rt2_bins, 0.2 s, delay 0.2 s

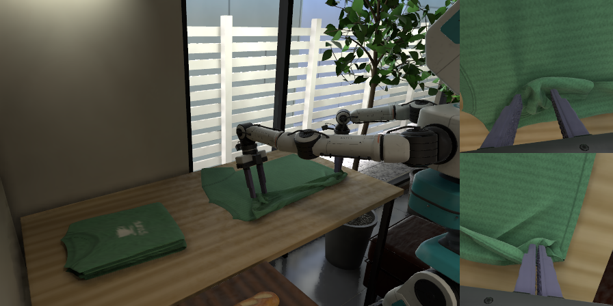R 564 14 44, -2 -2 -100, 25 -97 1, 4. L 513 469 44, -32 -9 -94, 25 -97 1, 50. Base. Camera -490 1043 658, 85 -38 -36, -40 -91 0

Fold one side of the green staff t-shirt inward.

0 129 127 128 128 128 128 253 129 128 133 130 123 128 155 128 128 128
